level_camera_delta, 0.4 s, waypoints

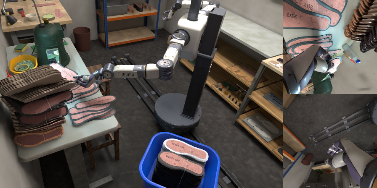R 284 821 2212, -72 31 62, 23 95 -20, 21, tips 15 29 125, 21 65 125, 4 65 125, -12 65 122, -28 67 109. L -351 799 1044, -98 -13 18, 14 -99 5, 0, tips 15 -37 124, 21 -52 125, 4 -51 124, -13 -49 122, -28 -50 109. Base. Camera 1706, 4 65 76, 100 -6 0

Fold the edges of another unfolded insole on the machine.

R500500500500500500501t500500500i500500500m500500500r500499501l500500499 L492500490500509500500t501486495i499507497m500502499r500502499l500499500 B500500500
